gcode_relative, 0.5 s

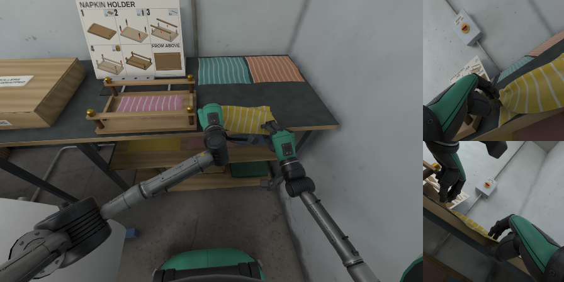R 541 -238 -5, 90 15 -42, 41 8 91, 19, tips 15 30 124, 24 64 126, 6 64 126, -10 40 66, -22 39 59. L 589 -49 29, 64 2 -77, -77 -5 -64, 5, tips 15 -38 125, 24 -57 126, 6 -58 125, -10 -40 66, -21 -39 60. Base. Head -4 44. Camera 143 -5 468, 61 -5 -79, -7 -100 1

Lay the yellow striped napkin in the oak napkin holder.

T1 G91 G1 X-3.4 Y0.3 Z7.7 A0.0 B0.0 C0.0 S1.1
T1 M100 (thumb) 0.2 6.1 0.9
T1 M100 (index) 0.0 -7.4 1.0
T1 M100 (middle) 0.1 -6.1 0.9
T2 G91 G1 X-4.2 Y0.1 Z-3.2 A0.0 B0.0 C0.0 S0.0
T2 M100 (thumb) -0.2 -7.4 -1.1
T2 M100 (index) 0.3 7.5 -0.6
T2 M100 (middle) 0.1 7.4 -0.3
